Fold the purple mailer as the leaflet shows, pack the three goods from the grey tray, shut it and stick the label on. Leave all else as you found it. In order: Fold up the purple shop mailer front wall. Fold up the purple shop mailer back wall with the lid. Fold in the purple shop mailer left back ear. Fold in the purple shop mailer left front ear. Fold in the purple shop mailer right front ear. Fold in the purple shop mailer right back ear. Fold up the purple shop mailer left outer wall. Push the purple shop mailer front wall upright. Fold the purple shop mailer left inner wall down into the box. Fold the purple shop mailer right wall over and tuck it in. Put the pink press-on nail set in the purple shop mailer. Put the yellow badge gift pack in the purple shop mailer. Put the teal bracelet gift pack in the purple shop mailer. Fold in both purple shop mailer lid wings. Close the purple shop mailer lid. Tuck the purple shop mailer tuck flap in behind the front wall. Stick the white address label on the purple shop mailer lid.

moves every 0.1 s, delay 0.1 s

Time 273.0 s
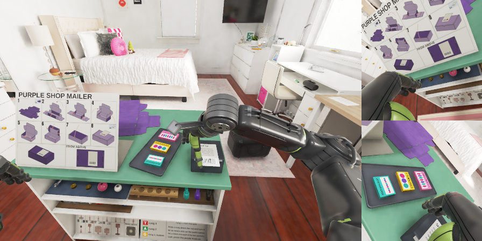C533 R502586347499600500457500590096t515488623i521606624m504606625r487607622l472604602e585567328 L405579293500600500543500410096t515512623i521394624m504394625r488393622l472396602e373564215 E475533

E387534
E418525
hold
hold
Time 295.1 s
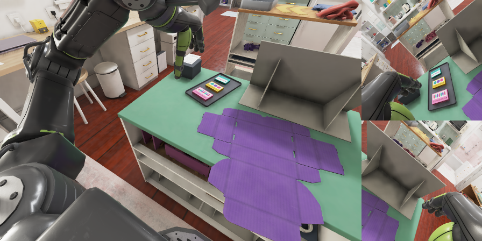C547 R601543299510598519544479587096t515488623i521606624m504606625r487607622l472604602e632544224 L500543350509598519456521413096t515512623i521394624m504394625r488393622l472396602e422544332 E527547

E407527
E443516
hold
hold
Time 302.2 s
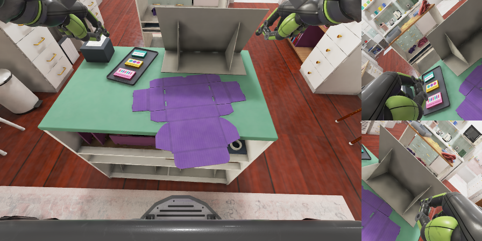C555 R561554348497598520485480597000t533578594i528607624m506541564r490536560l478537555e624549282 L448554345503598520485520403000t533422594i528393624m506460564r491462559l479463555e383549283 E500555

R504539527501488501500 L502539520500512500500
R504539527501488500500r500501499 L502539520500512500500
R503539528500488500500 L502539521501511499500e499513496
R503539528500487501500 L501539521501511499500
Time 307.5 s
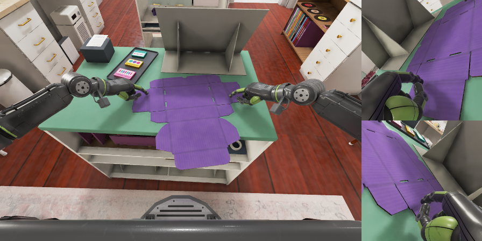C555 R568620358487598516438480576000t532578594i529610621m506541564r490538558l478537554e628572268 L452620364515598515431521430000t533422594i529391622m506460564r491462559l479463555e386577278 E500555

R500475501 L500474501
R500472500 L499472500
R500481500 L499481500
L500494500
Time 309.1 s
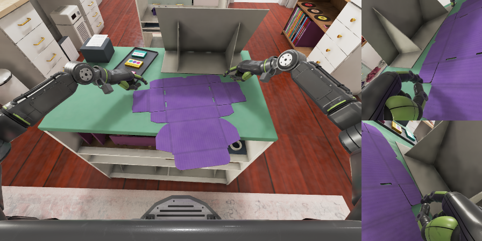C555 R566618387486598515434480572000t532578594i529610621m506541564r490538558l478537554e610577291 L451619375514598515435521427000t533422594i529390621m506460564r491462559l479463555e391578285 E500555

R500511499 L500511499
R500509499 L500509499
hold
hold
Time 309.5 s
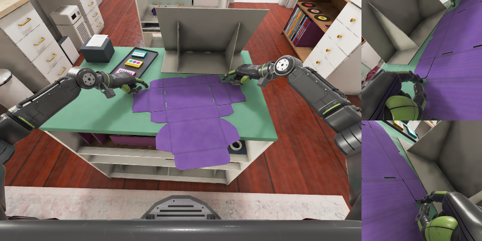C555 R566623387486598515434479572000t532578594i529610621m506541564r490538558l478537554e609579291 L451623375514598515435521427000t533422594i529390621m506460564r491462559l479463555e392580285 E500555

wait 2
R500504499 L500504499
R500506499 L500506499
L500505499
R500502500
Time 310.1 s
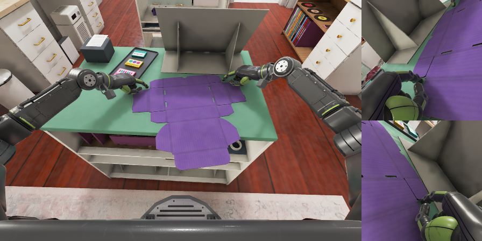C555 R566624387486598515434479572000t532578594i529610621m506541564r490538558l478537554e609580291 L451624375515598516435521427000t533422594i529390621m506460564r491462559l479463555e392581285 E500555

hold
Li500501501
hold
R500502499
R500504499
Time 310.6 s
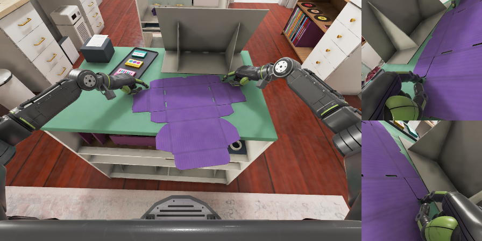C555 R566624387486598515434479572000t532578594i529610621m506541564r490538558l478537554e609580291 L451624375515598516435522427000t533422594i529389621m506460564r491462559l479463555e392581285 E500555

Li500502501
Ri500499501
hold
Ri500498501 Li500501500
R500503499
R501502495 L500503496e497495500
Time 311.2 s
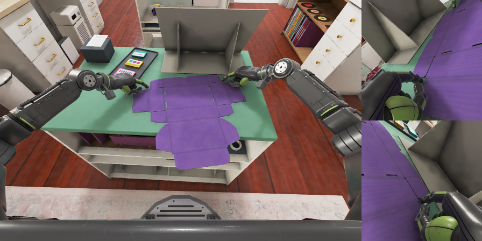C555 R566625387486598516434479572000t532578594i529611621m506541564r490538558l478537554e609580291 L451624375515598516435522427000t533422594i529389621m506460564r491462559l479463555e392581285 E500555

R501502490i500498501 L501502493i500502501
R501502487i500497501 L501502490i500503501
R502502484 L501502490500501501500
R502502481499501500500i500496502 L500502490i500504501
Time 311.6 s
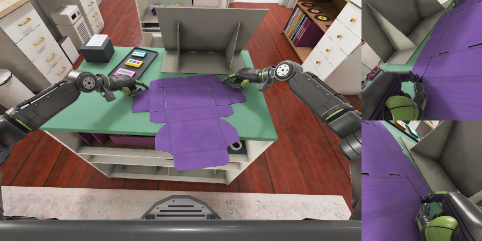C555 R566624383486598516434479572000t532578594i529612621m506541564r490538558l478537554e611580288 L451624373515598516435522427000t533422594i529388621m506460564r491462559l479463555e391579284 E500555

R502502479i500495502 L501502490499501501500
R501502477500501500500 L501502490499502501500i500504502
R501502477500501499500i500496501e516492484 L501502491
R502502477499501499500i500496501 L501502491500501500500i501505502
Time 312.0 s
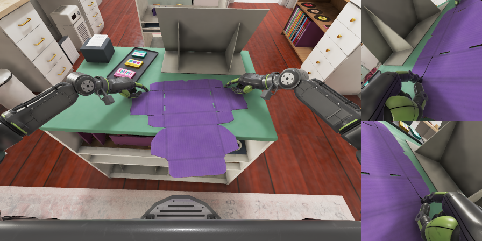C555 R567624375486598517436478573000t532578594i528611621m506541564r490538558l478537554e617580281 L451624369514598516434521428000t533422594i528389621m506460564r491462559l479463555e389579282 E500555

R502502477499501500500 L501502491500502500500
R501503477499501500500i501496502 L501502491
R501503477i501496502 L501503491
R501502477499501500500 L500503491499501501500
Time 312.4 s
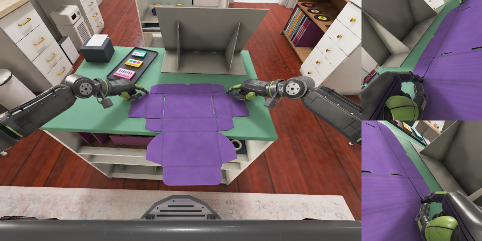C555 R568624366486598517437478575000t532578594i528611621m506541564r490538558l478537554e623577274 L452623366515598516433522429000t533422594i529391622m506460564r491462559l479463555e387579280 E500555

R501503478 L501503491499502501500
R501503483i501496501 L501503493
R500502488499500499500 L501502495
R500497495 L500497498
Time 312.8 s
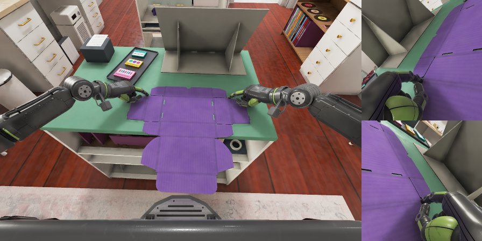C555 R568624358486598517438478575000t532578594i529611621m506541564r490538558l478537554e627575268 L452623363515598516432522430000t533422594i529390621m506460564r491462559l479463555e386578278 E500555

R501491500i500495501 L500491502
R501485503 L500485504
R500480504i499501500 L500480503500501500500i500498499
R499474502i500504499 L500474502i500497499
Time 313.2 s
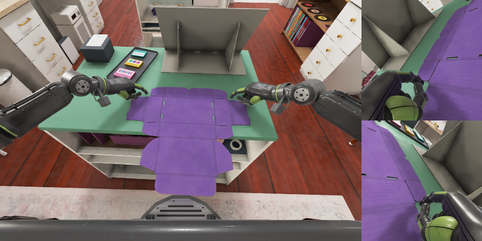C555 R569619358487598516438479576000t532578594i529605622m506541564r490538558l478537554e628573267 L453619364515598515431521430000t533422594i529394623m506460564r491462559l479463555e386577279 E500555

R500470500i500504499 L500471501
R500481499 L500481499
R500494499 L499494499
hold
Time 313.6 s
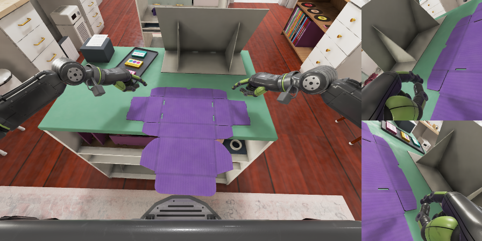C555 R568610359487598516438479576000t532578594i529610621m506541564r490538558l478537554e629570268 L453609364515598515431521431000t533422594i529391622m506460564r491462559l479463555e385574280 E500555

hold
hold
Rt505502500i500506497m500498506r500499501
Rt515509497i499513493m499504534r500497515l500498504
Rt520515491i498525484m499545561r498519552l497505531
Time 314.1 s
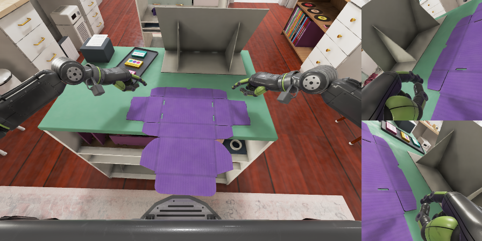C555 R568610359487598516438479575000t533579595i529611621m506540565r490538559l478537554e629570268 L452609365515598515431521431000t533422594i529391622m506460564r491462559l479463555e385574280 E500555

Rt518520483i498525481m499605538r493573557l488540549
Rt511517481i498518485m499607502r492607522l485580530
Rt502512487i499510490r494588488l486576503
Rt499507491i500504496m500517487r499532486l490543486
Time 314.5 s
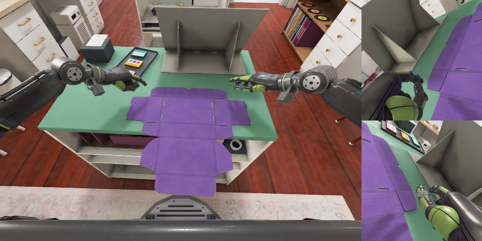C555 R568610359487598516438479575022t558598580i527639601m505631620r484602621l471574605e629570268 L452609365515598515431521431000t533422594i529391622m506460564r491462559l479463555e385574280 E500555

Rt499502498i499493505m500497502r501505496l497513490
Rt501499501i498470515m500478513r501489507l499502498
Rt505495504i497450511m500455513r502470510l502486507
Rt506494505i498454501m501447502r503451504l505465508
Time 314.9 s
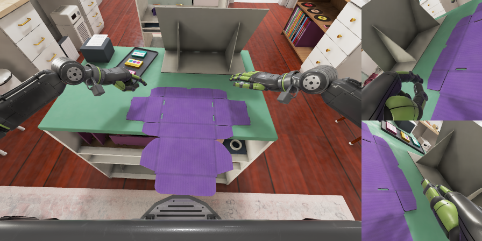C555 R568610359487598516438479575017t557604573i526631606m504642612r483636606l461618590e629570268 L452609365515598515431521431000t533422594i529391622m506460564r491462559l479463555e385574280 E500555

Ri499468493m501458493r503454495l506459500
Rt504496502r502474492l504470495
Rt503497502m500493496l502486495
Rr500497498l501494497
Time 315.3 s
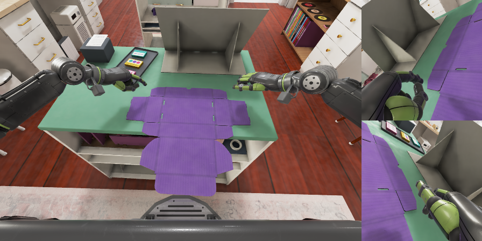C555 R568610359487598516438479575000t562598578i523582606m505585612r487582608l467575594e629570268 L452609365515598515431521431000t533422594i529391622m506460564r491462559l479463555e385574280 E500555

R497500500500501500500l501496498 L502500496500501500500
R485499505500502500500 L511500481499507502500
R472497510499504499500 L520500465499514504500e495493496
R467497512499505499500 L524501457498517504500
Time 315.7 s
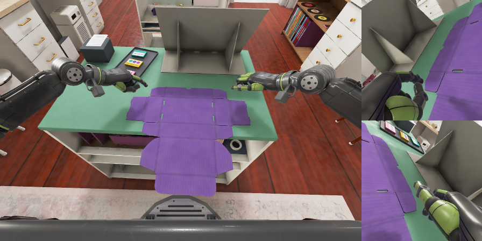C555 R566609360487598516439479576000t565596580i523580605m505584611r487579606l469569591e628571270 L454609361514598514428520434000t533422594i529391622m506460564r491462559l479463555e385573280 E500555

R466496512499504499500 L525500456498518504500
R466497512499504499500 L525501456498518504500
R466496513500505499500e479503528 L525500456498518504500
R466496512499505499500 L526500456498518504500
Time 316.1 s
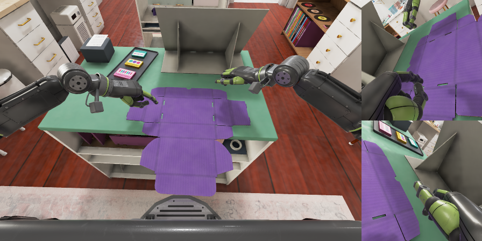C555 R551608365489598515444482581000t565596580i523580605m505584611r487579606l469568591e620575282 L465609343510599508412513455000t533422594i529391622m506460564r491462559l479463555e384572278 E500555

R466496512499505499500 L526500456498518504500
R467497512499505499500 L525500456497517504500
R466496512500504499500 L526500456497517504500
R466496512500504499500 L526500456498518504500
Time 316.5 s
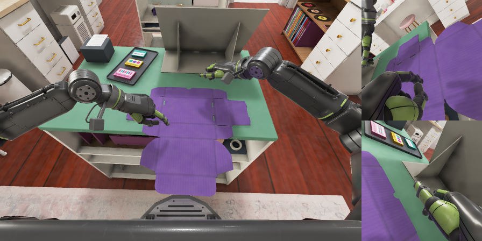C555 R537606371492599513450484585000t565596580i523580605m505584611r487579606l469568591e609576293 L476609323505600503402506479000t533422594i529391622m506460564r491462559l479463555e386573281 E500555

R469496511500504499500 L524500459498517504500
R481498506500503499500 L515500475499510502500
L505500491
R500500499
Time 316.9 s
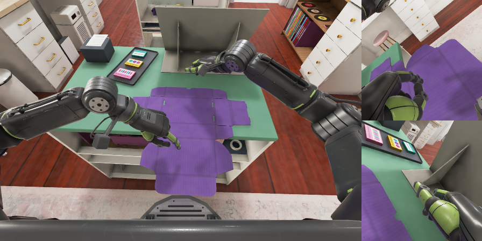C555 R524604375494599513455486588000t565596580i523580605m505584611r487579606l469568591e598577301 L486609308500600500400500501000t533422594i529391622m506460564r491462559l479463555e392575287 E500555

hold
hold
hold
L500501500
L501501500
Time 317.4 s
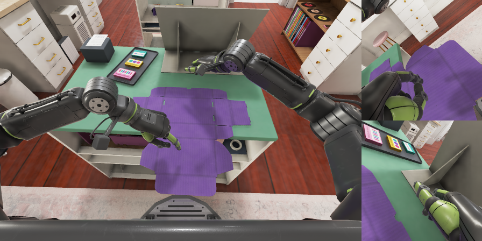C555 R524604375494599513455486588000t565596580i523580605m505584611r487579606l469568591e598577301 L486609308501600500400501501000t533422594i529391622m506460564r491462559l479463555e392575287 E500555

hold
hold
hold
R500509503 L501519501e501503499
R499515507 L502535502
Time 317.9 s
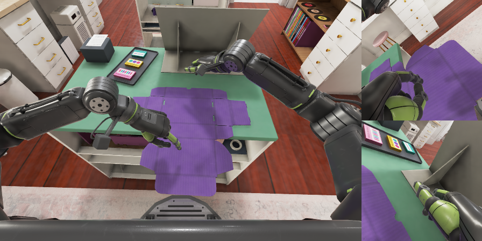C555 R524605375494599513455486588000t565596580i523580605m505584611r487579606l469568591e598577301 L486610308501600500400501501000t533422594i529391622m506460564r491462559l479463555e392575288 E500555

R498514506 L502532501500501500500
R499509502 L501521500
R500507499 L500515499
R501506499 L500513499
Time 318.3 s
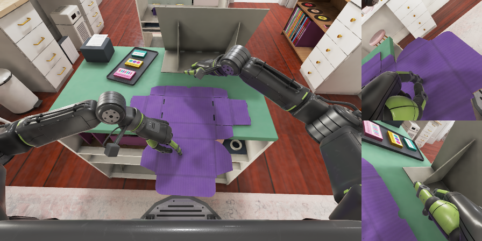C555 R524610377494599513455486588000t565596580i523580605m505584611r487579606l469568591e596579301 L486622308500600500400500502000t533422594i529390622m506460564r491462559l479463555e393580286 E500555

R501508499 L500512499
R500511499 L500510499
R500515498 L500507499i499499500
R500518497 L500504500
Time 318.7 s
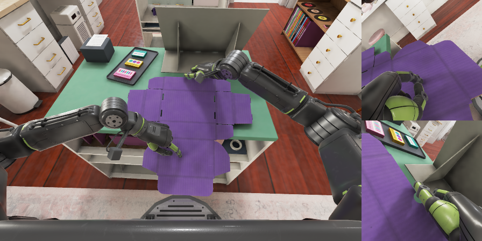C555 R524614377494599513455486588000t565596580i523580605m505584611r487579606l469568591e596580301 L486626308500600500400500502000t533422594i529390621m506460564r491462559l479463555e393582285 E500555

R500519494
R500517491t501499500e504504495
R499512485 Li500499499
R499507481
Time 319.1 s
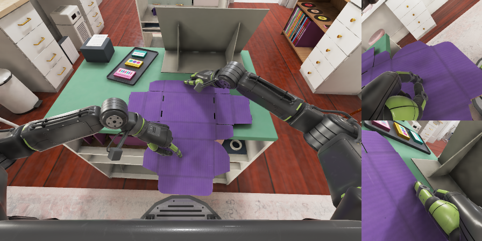C555 R524621375494599513455486588000t565596580i523580605m505584611r487579606l469568591e597584299 L486626309501600500400501502000t533422594i529390622m506460564r491462559l479463555e393582284 E500555

R499503486t500499500 Li499500500
Ri500500499 Li499502500
Li498502501
Rt499500501 Li498503501
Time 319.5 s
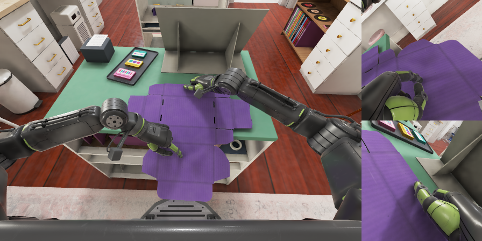C555 R523622370494599513455486588000t565595579i523581605m505584611r487579606l469568591e599585297 L486627309501600500400501502000t533422594i530388620m506460564r491462559l479463555e393582285 E500555

L500500499i498502501
Ri500499500 L500492499i498503501
L500484500500499501500
R500501499500500500500 L502481503500497501500i499502501
L505481508500495501500i501500500
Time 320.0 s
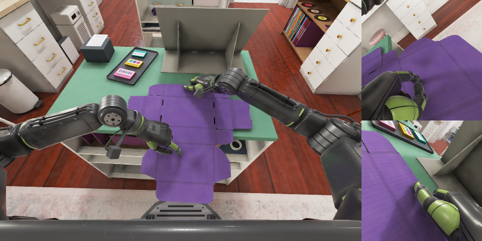C555 R523622370494599513455486588000t564595580i523580604m505584611r487579606l469568591e599585297 L486623309500600500400500502000t533422594i528391621m506460564r491462559l479463555e393581285 E500555

L509482518500490502500i501499500
L512485528499486503500
L514487532499484504500
L515488532500483504500
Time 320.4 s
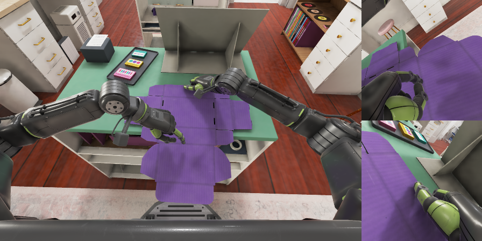C555 R523622370494599513455486588000t564595580i523580605m505584611r487579606l469568591e599585297 L490615316498600499401497488000t533422594i529390621m506460564r491462559l479463555e397578291 E500555

L516492529500483504500
L516497525499483505500
L516501521499484505500
L515504518499485504500
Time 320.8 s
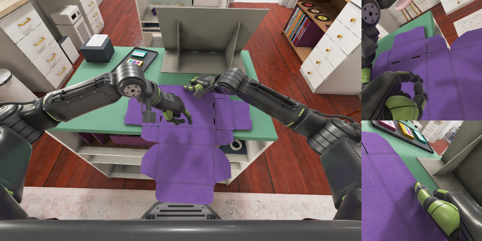C555 R523622370494599513455486588000t564595580i523580605m505584611r487579606l469568591e599585296 L496611329492600496408491463000t533422594i529390621m506460564r491462559l479463555e407576300 E500555

R500500498 L510507513500489502500
L506509507500494501500
R500500498 L502510502500497501500
R499501498 L501511500
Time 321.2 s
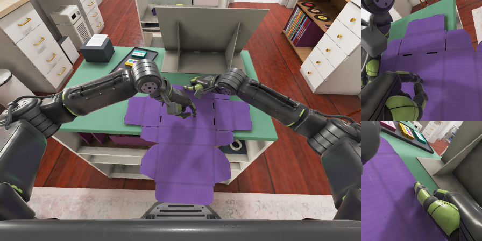C555 R523622370494599513455486588000t564595580i523580605m505584611r487579606l469568591e599585296 L500614335489599492416486448000t533422594i529390621m506460564r491462559l479463555e414577304 E500555

R499501498 L499512499e499501499
L499514499e498501499
L499515499
L499517498
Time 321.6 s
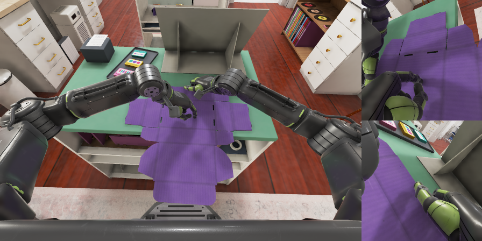C555 R524623370494599512455487588000t564595580i523580605m505584611r487579606l469568591e599585296 L501617336490599494416488447000t533422594i529391622m506460564r491462559l479463555e414578304 E500555

Ri501500500 L499516498
Ri500501500 Li500498499
hold
hold
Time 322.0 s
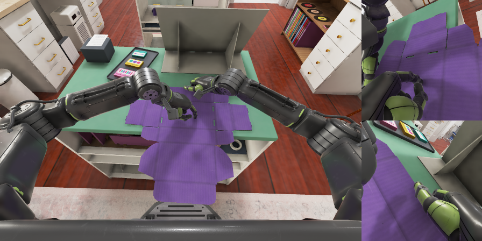C555 R524623370494599512455487588000t564595580i523580605m505584611r487579606l469568591e599585297 L502618337492600495416491447000t533422594i529391622m506460564r491462559l479463555e414579303 E500555

R502496495501497501500
R503492489501495501500i501501499
R502489486500496500500 L499512498
R501488484 Li500497500
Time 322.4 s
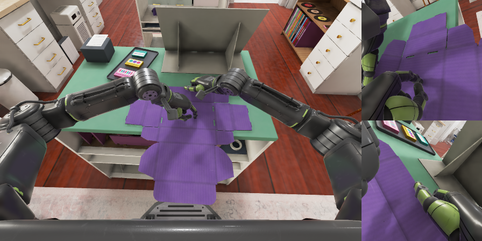C555 R524621368493599513452486587000t564595580i523583606m505584611r487579606l469568591e601585296 L502618336493600495415491447000t533422594i529391621m506460564r491462559l479463555e414579303 E500555

R500489481i501497499
R499491480498499499500i501496498 Li500498500
R499494479496500498500i501495498 Li500497499
R500496478494500497500i500494498 Li500496499
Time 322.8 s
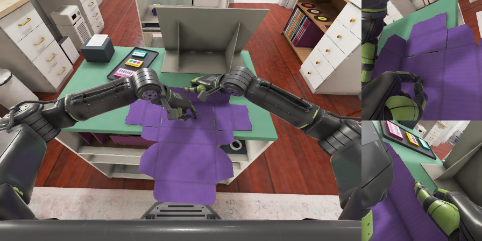C555 R524615361494599511451487586000t564595580i523584605m505584611r487579606l469568591e604583295 L501618337493600495415491447000t533422594i529391622m506460564r491462559l479463555e413579303 E500555

R500499478493499496500
R500502480493499496500i500494499 Li500496498
R500505484495500497500 Li500495498
R500507487i501493499 Li500496498
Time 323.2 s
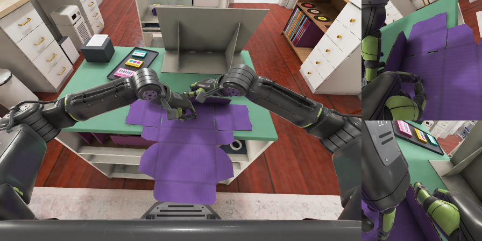C555 R524613353499600503451497587000t564595580i523583605m505584611r487579606l469568591e604581296 L501618336493600495415491447000t533422594i529390622m506460564r491462559l479463555e413579303 E500555

R500509488
R501509489i500495499 Li499498498
R502508493
hold
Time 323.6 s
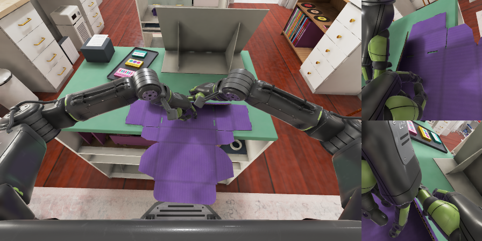C555 R523615348499600502451498587000t564595580i523580604m505584611r487579606l469568591e604582295 L501618336493600495415491447000t533422594i529389621m506460564r491462559l479463555e414579303 E500555

R502507496498499499500
Li500497499
hold
R502505499i500495500 L499511498
